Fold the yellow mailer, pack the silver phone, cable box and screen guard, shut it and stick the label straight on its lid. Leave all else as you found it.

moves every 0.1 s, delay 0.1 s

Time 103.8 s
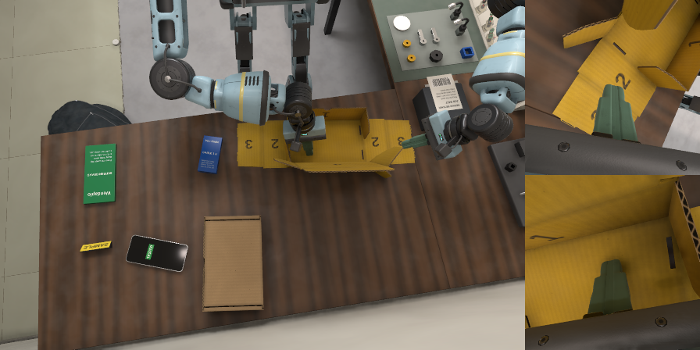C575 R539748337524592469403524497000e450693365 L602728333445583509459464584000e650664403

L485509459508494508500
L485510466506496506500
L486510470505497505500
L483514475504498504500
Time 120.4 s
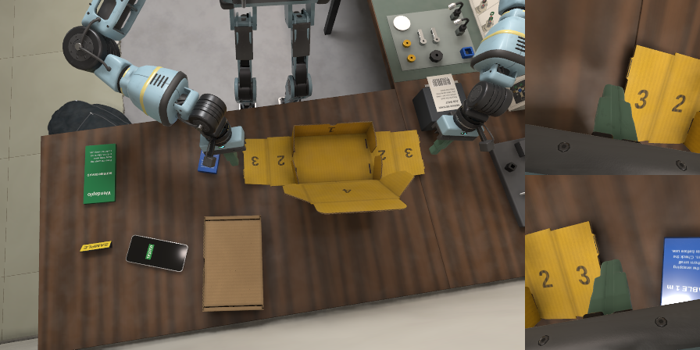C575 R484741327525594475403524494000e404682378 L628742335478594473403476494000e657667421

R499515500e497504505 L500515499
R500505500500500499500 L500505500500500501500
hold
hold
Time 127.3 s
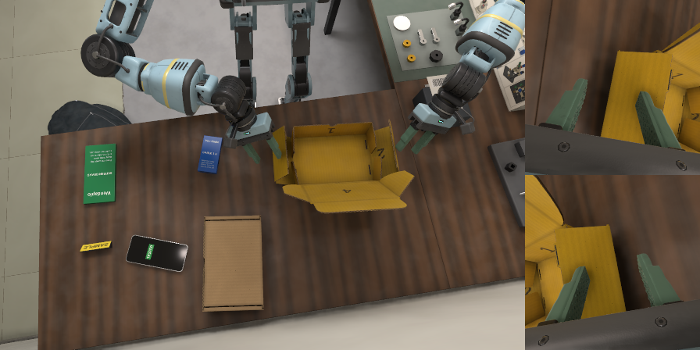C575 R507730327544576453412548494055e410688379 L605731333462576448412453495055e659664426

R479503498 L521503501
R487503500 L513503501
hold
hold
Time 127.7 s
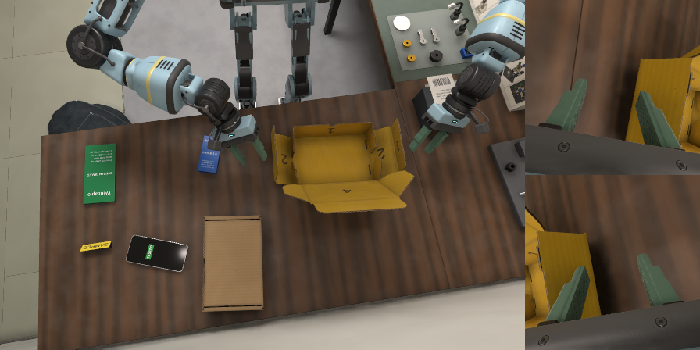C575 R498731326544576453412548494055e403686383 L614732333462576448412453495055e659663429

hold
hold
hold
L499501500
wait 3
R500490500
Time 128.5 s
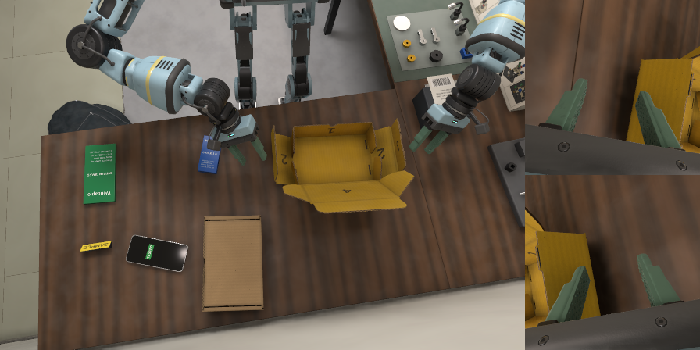C575 R498731326544576453412547495055e403686383 L614732333462576448412453495055e659663429

R501477500
R504464500500498502500
R507459501501495504505
R510467501502489508500
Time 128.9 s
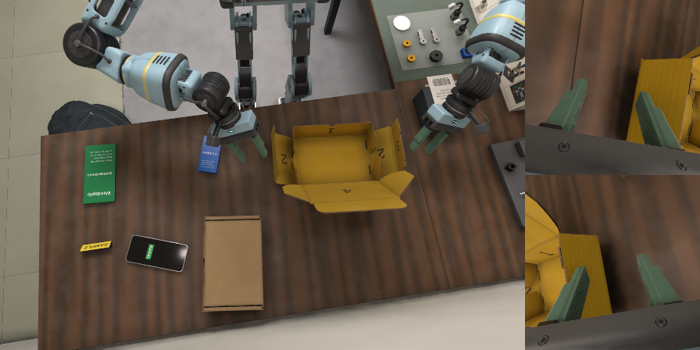C575 R499722326544577453412547493055e403683381 L614732333462576448412453495055e659663429

R512482502503483511509e514477478
R513493502503479514500
R515497502503476516508
R517500503503473518500
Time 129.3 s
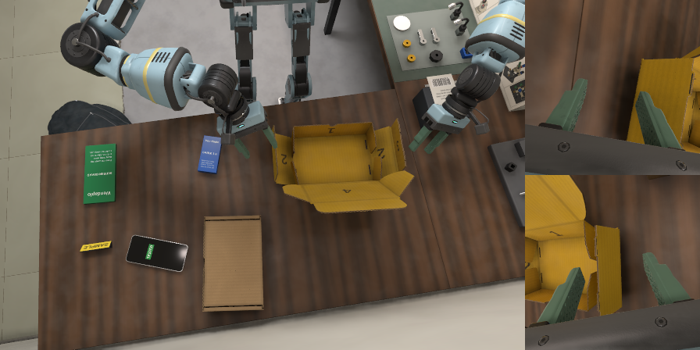C575 R503712327540585466409533474066e409673372 L614732333462576448412453495055e659663429

R518502504503471520507
R519502504504470521500
R519502504504470521507
R519503504504470520500
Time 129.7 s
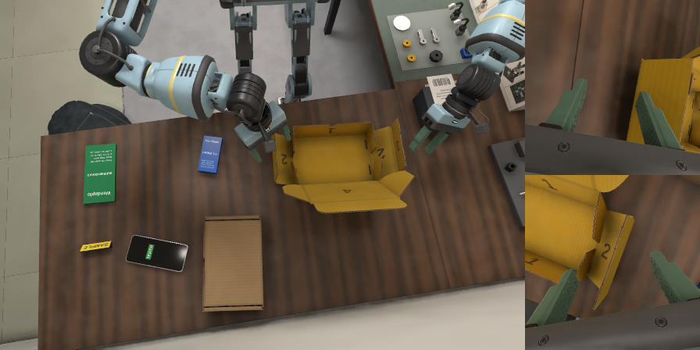C575 R511713328524596485422510438081e425666361 L614732333462576448412453495055e659663429

R519503504504469520508
R519502504503469521500e552483491
R518502504503470520510e555484494
R517503503503472519500e551488499
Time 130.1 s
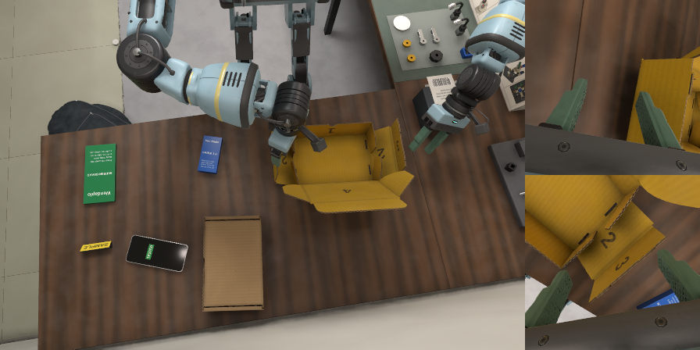C575 R519714330498600496457495410096e447660355 L614732333462576448412453495055e659663429

R515506503503474518500
R510511502502478515500
R504518501502483511500
R498523500501490506500
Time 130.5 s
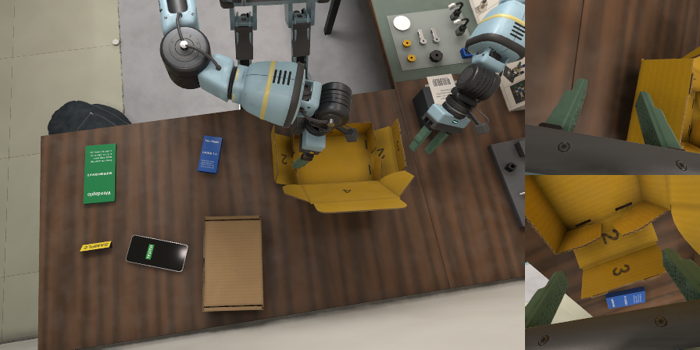C575 R525716331473596495496494400106e467657356 L614732333462576448412453495055e659663429

R494523499
R494515498
R498505499
hold
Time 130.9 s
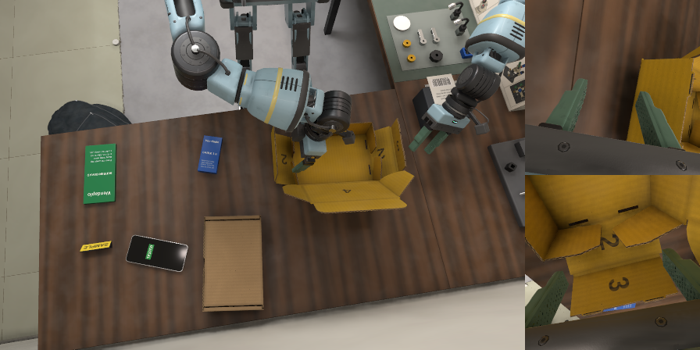C575 R524725331468594494505495400106e469661357 L614732333462576448412453495055e659663429

hold
R502509500500502500500 L493500499
R503516500500503500500 L487499498
R502516500500503500500 L484499497
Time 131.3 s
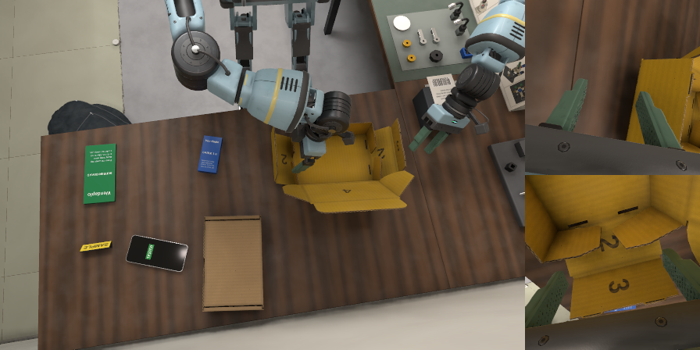C575 R524726331468595494504495400106e470662357 L613732333462576448412453494055e659663428

R501512499500502500497 L484498497
R501509500 L484499497
R501506501 L484499497
R500507501 L484499497
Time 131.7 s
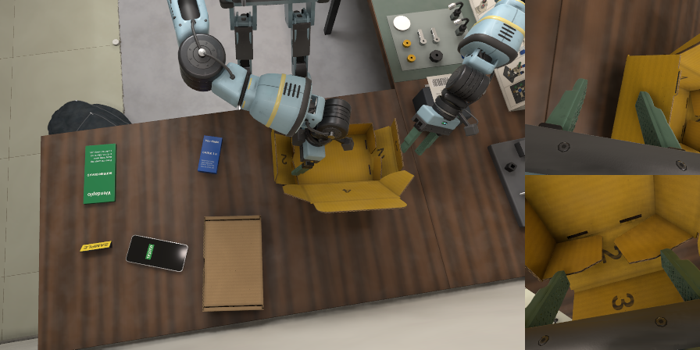C575 R525731330467594495501495400103e472665358 L606731332462576448412453495055e658665426

R500507501 L483499497
L478498497e496503489
R500507501500499500492 L475497497
R500508502501499499500 L479497498
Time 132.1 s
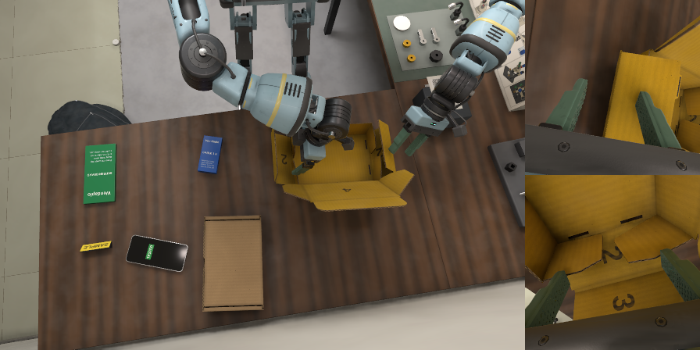C575 R525731331467594495501495400103e472665358 L598731331462576448412453494055e657667422

R500507503502499499480 L486499499
R500507504503498500500 L493500499
R500505505503498500500
R499505504503499500500
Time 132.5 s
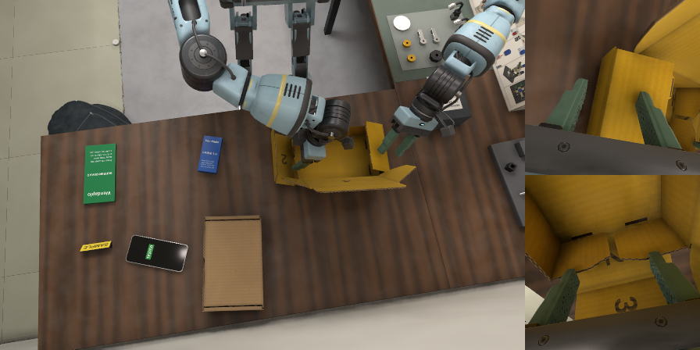C575 R525732331468595497503498400079e473665358 L592730330462576447412453494055e655668419

hold
hold
R499504502
L496500500500500501500
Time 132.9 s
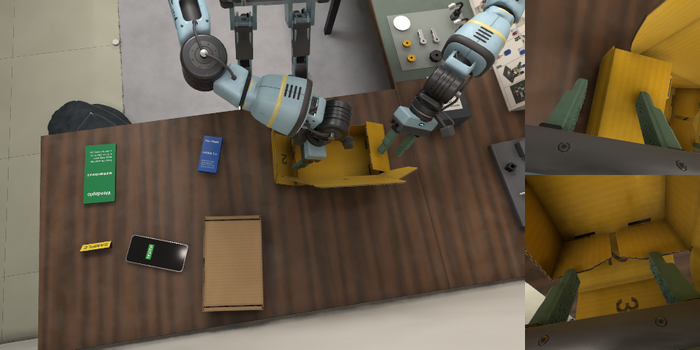C575 R526732332468595499504500400079e473666359 L591730330462576447412453494055e655668419

L487499499500500503500
L479500498500500505496
L478503498500500505500
L482507499500500502496
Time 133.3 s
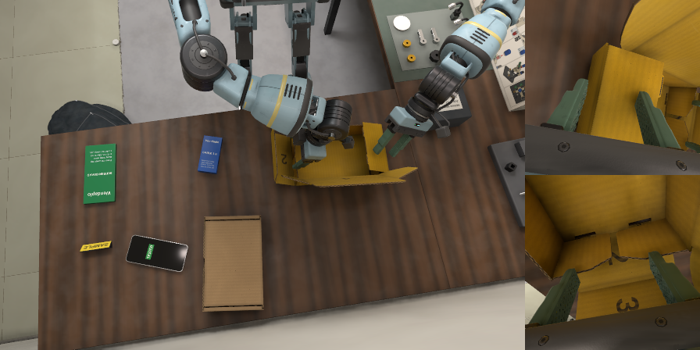C575 R526732332468595499504500400079e473666359 L587730330459575447414449494051e654670417

L488509500500500495500
L492510500500500488500
L496510500500500484500
L498510500499499482491
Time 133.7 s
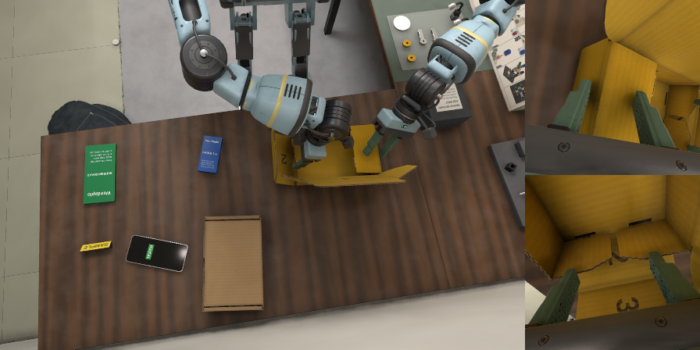C575 R525732332467595499504500400078e473666359 L581733329464577447411455494047e651674414

L500512500498499481500e489508484
L500514500497499482487
L504516500496499482500
L505516500495499484490
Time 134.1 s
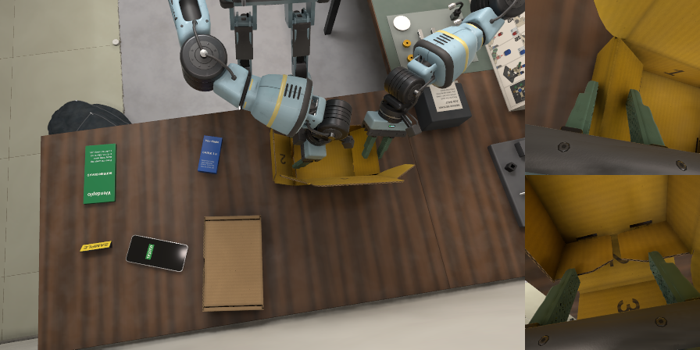C575 R525733333467595499504500400078e473666359 L582736330487582444402480494027e647677408

L507513499495499487474
L507513499496500491500
L508513497498500496500
L507513496499500499500
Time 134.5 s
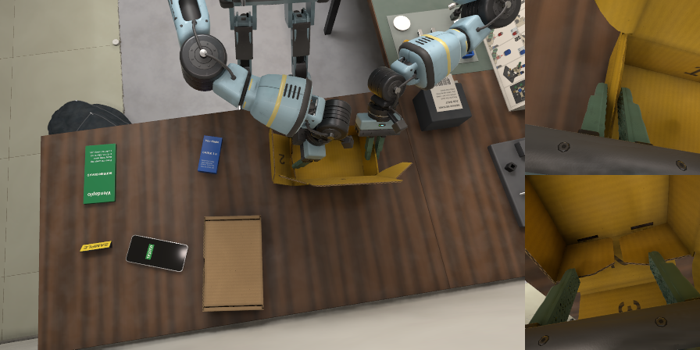C575 R525733333468595499504500400078e473666359 L583739330503577437400499494012e644681406

hold
L506512496
hold
hold
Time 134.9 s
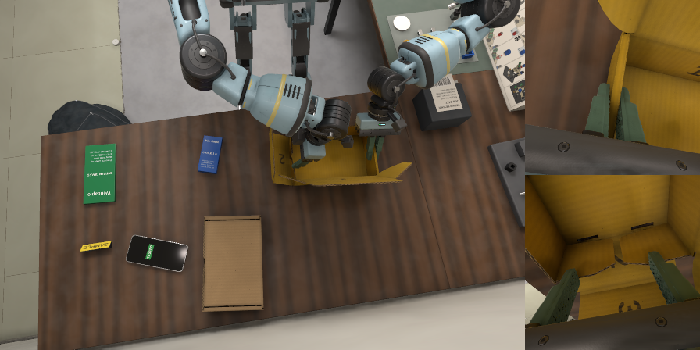C575 R525733333468595499504500400078e473666359 L583740329503576435400499495008e644682406

hold
hold
L505517496502499500508
L505521496
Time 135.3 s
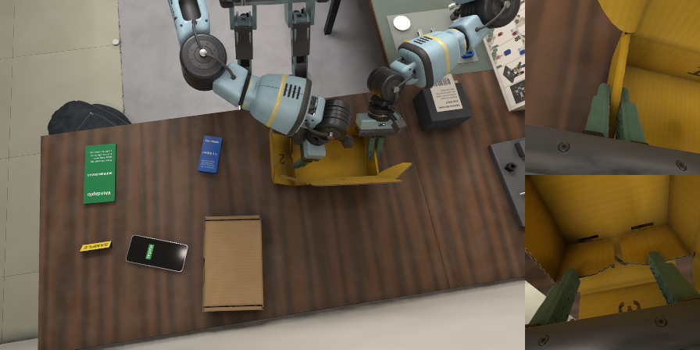C575 R525733333468595499504500400078e473666359 L584740329503576435400500495008e644682406

L505524497501499500508
L505521499
L504518500
L504520500
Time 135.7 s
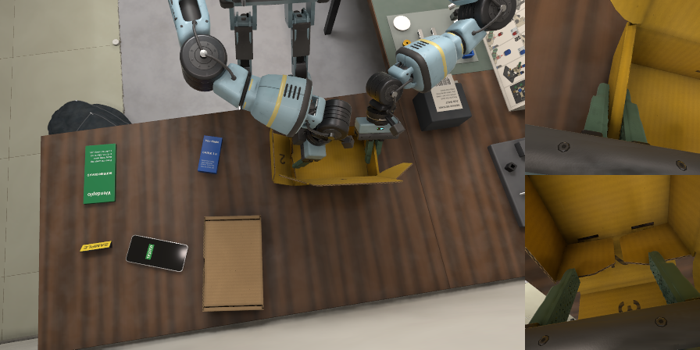C575 R525733333468595499504501400079e473666359 L584744328503576435400499495010e643684406

L504519500501499500500
L504516499
hold
hold
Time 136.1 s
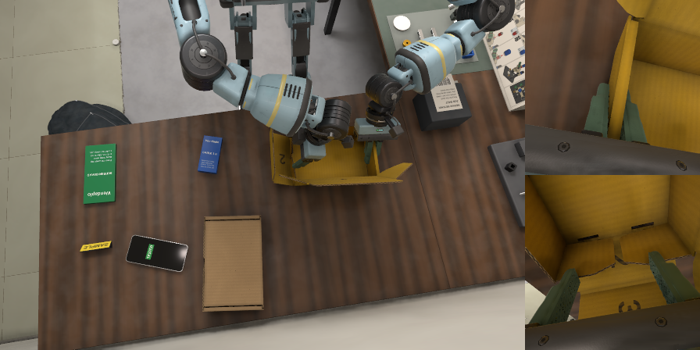C575 R525733333468595499504500400079e473666359 L584746329503578437400500495009e643684406

hold
L501501498500500500500
hold
hold
hold
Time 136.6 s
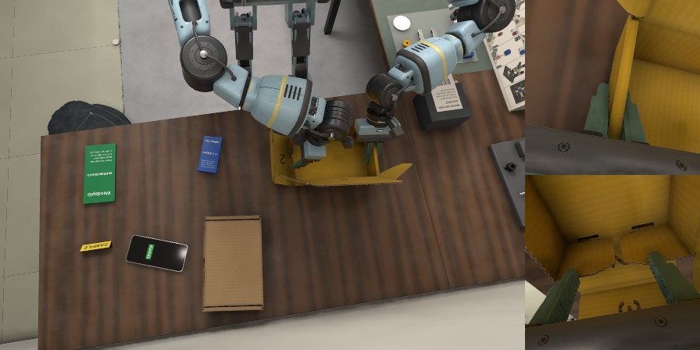C575 R525733333467595499504501400078e472666358 L584746329503579438400500495010e643684406

hold
L500500500500500500500
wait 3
R500493500
R502483500500500500477 L500502499499500500510
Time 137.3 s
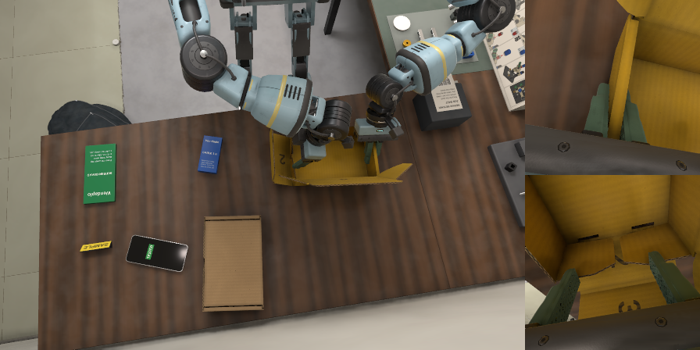C575 R525733333467595499504501400079e473666359 L584746329503579439400500495009e643684405

R506474499499502498500 L502507499498499500507
R508471500498505497500 L504513500497499500500
R501476500496511493500 L503512500
R492483499493518489500 L502508499
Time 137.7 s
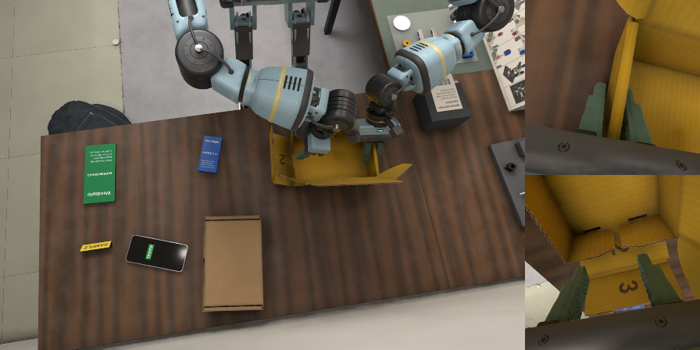C575 R528721333471596499498498400055e472661358 L584745328503577437400500495016e642684406

R484488497491524485500 L500504498499501500500
R480489498490527482500e446500496 L500501497
R478489499489528482500 L500500496
R478489499489529482500
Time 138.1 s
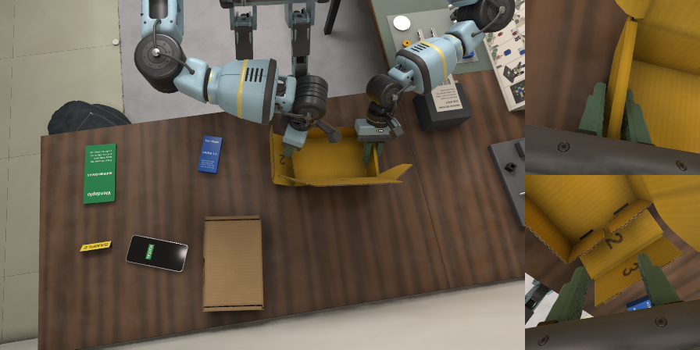C575 R520716333492599491461488408055e453661355 L584745328502578437400500496016e643684406

R478493498491529481500 L500501499
R477495496493528480500
R477498494495528479500
R477501492497528479500
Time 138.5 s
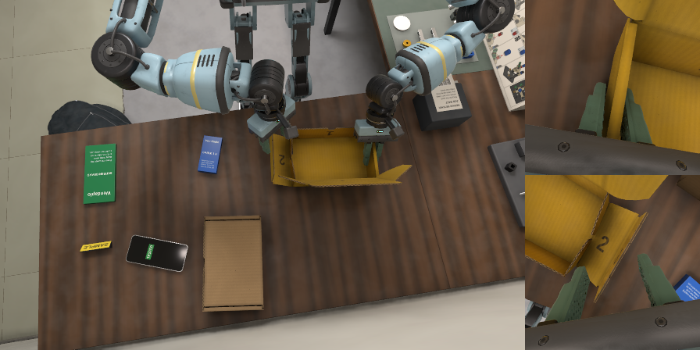C575 R510712332514596476424495435055e430664359 L584745327502577437400500496016e642684406

R477504491498528478500
R478506490499527476500e459517528
R478507489500526476500
R479509490500524478500
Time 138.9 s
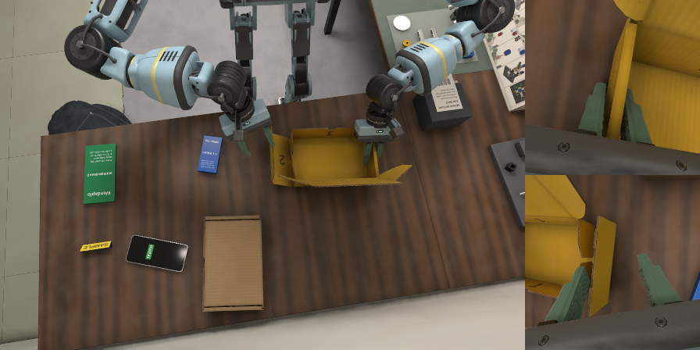C575 R501714328534587463407523470055e411672370 L584745327502577436400499496016e642684406

R485514492500520482500
R492519494500515486500
R501526497500508492500
R508531500
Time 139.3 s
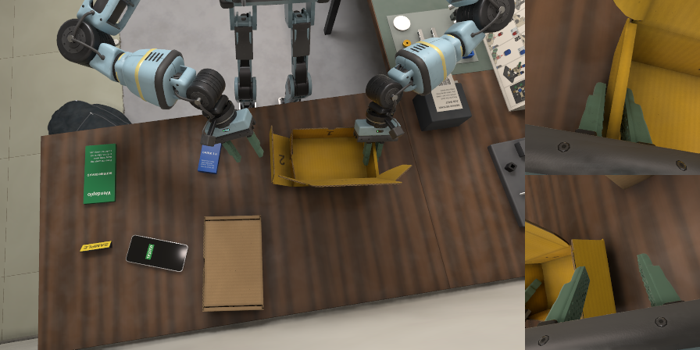C575 R495720325543577453412546495055e402680381 L583745327502577437400499496016e642684406

R515528501
R519521501e516513495
R524510501e519509490
R528500501e523508488
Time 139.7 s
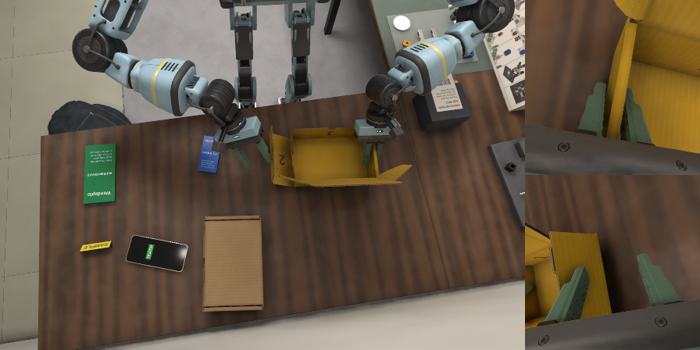C575 R502731325543577452412547496055e407687381 L583745327503577437400500495016e642684406

R531496502500501500500e526507487
R531496502
R531498502500500499500
R530498502500499498496
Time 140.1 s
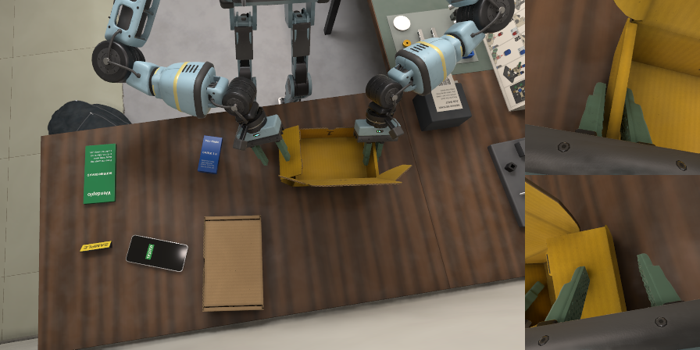C575 R515729325543576452412548497055e417690376 L583745327503577437400500495016e642684406

R527499502500500496500
R524501501500500495500
R519505501
R514507501500500500500e513502497
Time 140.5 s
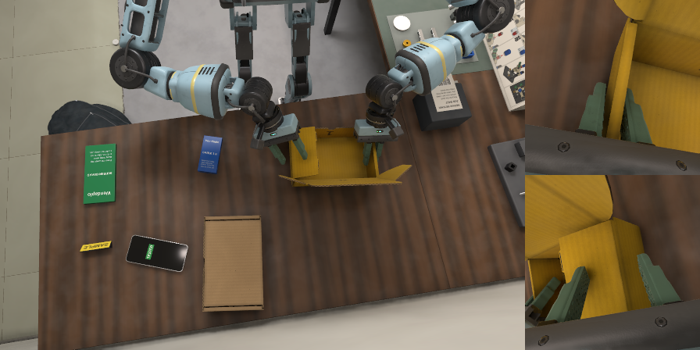C575 R527730326547574452415552496055e426694374 L583745327503577437400500495016e642684406

R508509501499500507500
R504508500498500514496
R502508500498501518500
R502509500497501518491 L501502499
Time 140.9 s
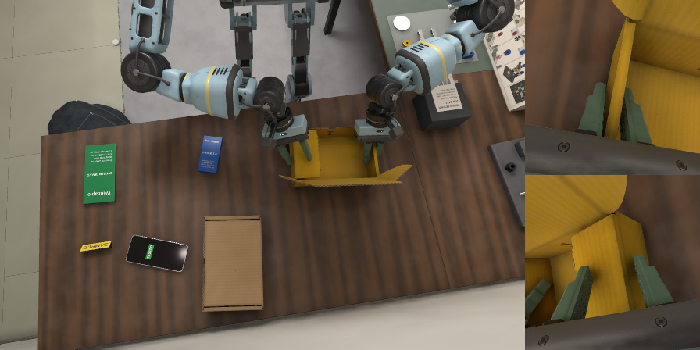C575 R529732326537578450409540496047e433694371 L583745328503577437400500495016e642684406

R500511500496501518500
R498514501495501517490
R495516500494501516487e519497495
R495517500494500515490
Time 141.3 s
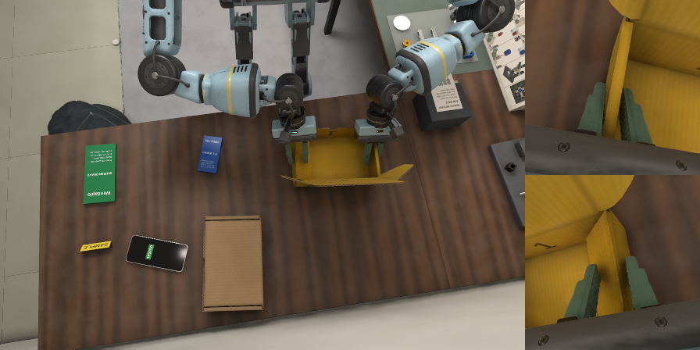C575 R528736326514581443401515496027e444692368 L584745327503577437400500495017e642684406

R494512499494500511474
R493511498496500507500
R494512496498500503500
R495511495499500501500
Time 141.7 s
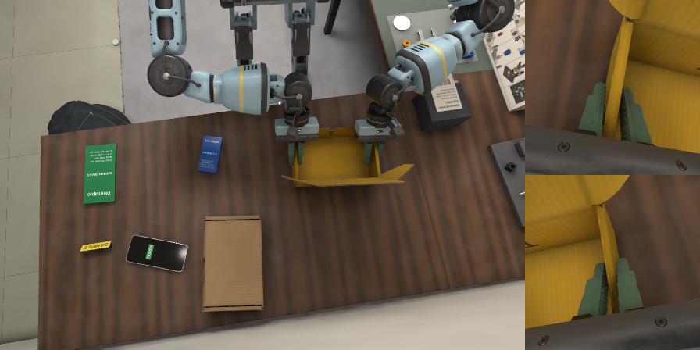C575 R527739326503577436400501496010e449691367 L584745327503577437400500495017e642684406

R496511495
hold
hold
hold
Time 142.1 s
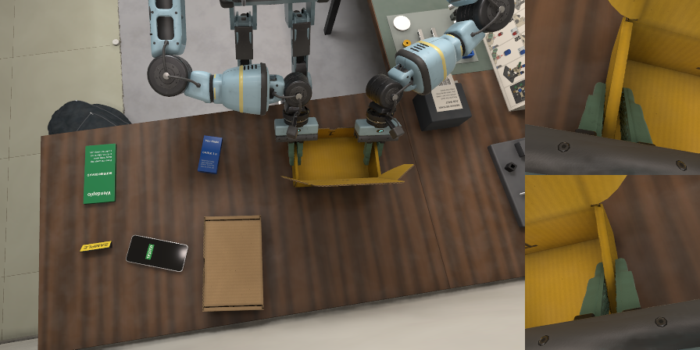C575 R527739326503576435400500496009e449692367 L584745328503577437400500495017e642684406

R496515496501500500508
R496520496
R497522496501500500508
R497519497
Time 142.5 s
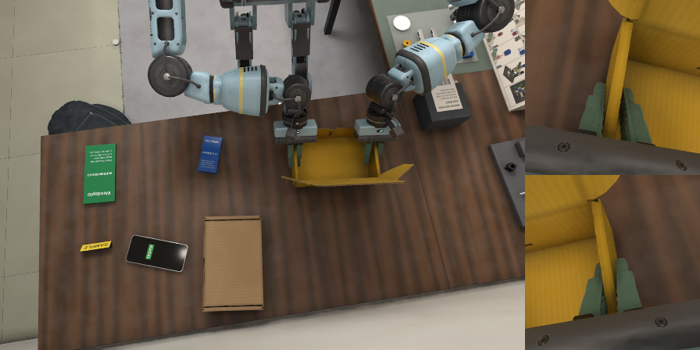C575 R526743325503576435400501496010e448693368 L584745328503577437400500495016e642684406

R498517498
R498519498
R498518498
hold
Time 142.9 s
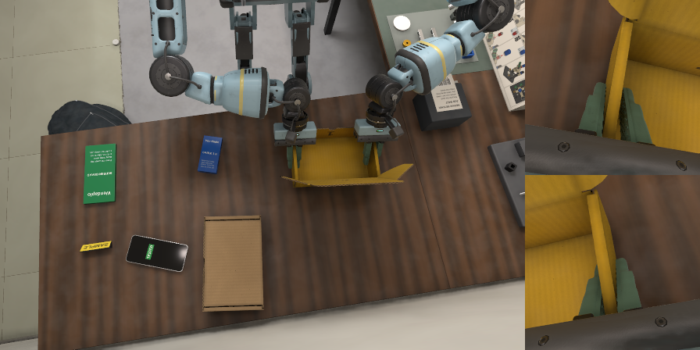C575 R526744325503577437400501496010e449694368 L583745328503577437400500495017e642684406

hold
hold
hold
R499509497498499500510 L501493503499500500509
R499502498498499500516 L501484509499499500514
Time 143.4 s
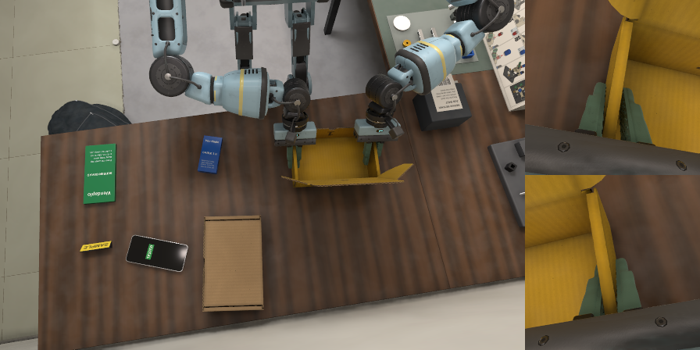C575 R526745325503578438400501496010e449694368 L584745328503577437400500495017e642684406

R499492502497499500500e496495497 L501475515
R498482507497499500505 L499470521500500500504
R499473515 L500469526502500500500
R499469522499500500505 L502471528505500500505e512481507
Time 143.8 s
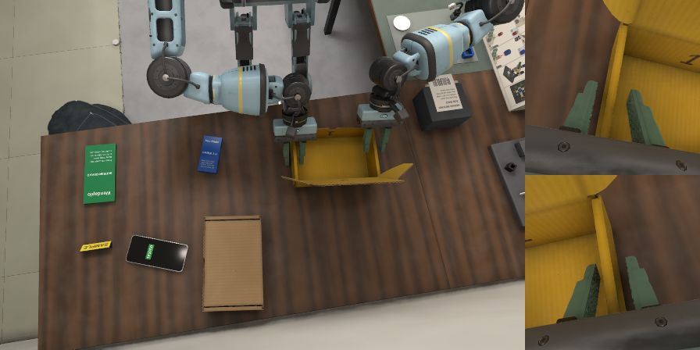C575 R526739328503577437400500495031e448692367 L584734336503577436400500495034e646681409

R498470525501500500500 L505475531511500500500e512477506
R495472526505500500504 L508478534516500501500
R492475530511500501500 L507483530516500501500
R489478532516500501500e496495497 L505490522513500501500
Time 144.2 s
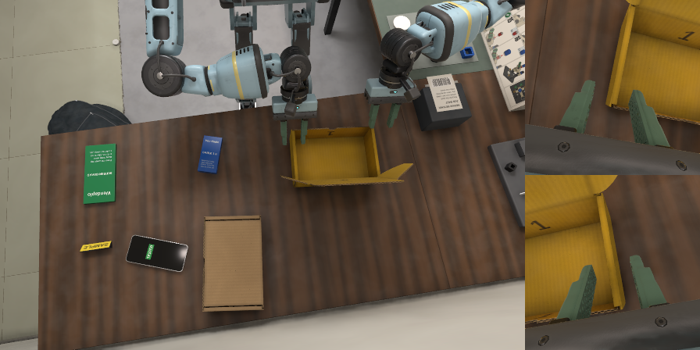C575 R524726339504580440400501495040e446690366 L586722349502587450400500495039e652672412

R489483527516500501500e496495497 L503496511
R492489519512500501500e496492496 L502499503502500500500
R496495511507500501500e498493497
Re499497498
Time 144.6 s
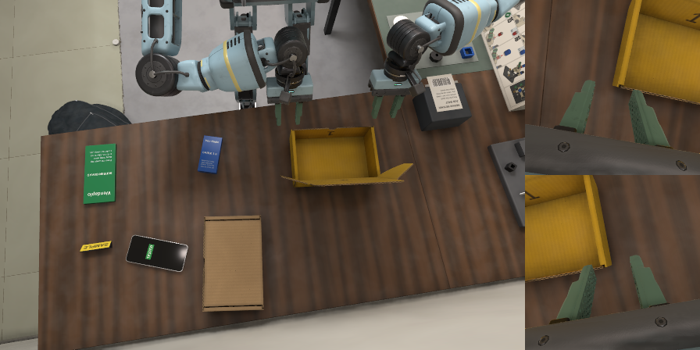C575 R520720349503590457400500494040e444687365 L587720354502591458400500495039e653668414

hold
hold
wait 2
L500501499
hold
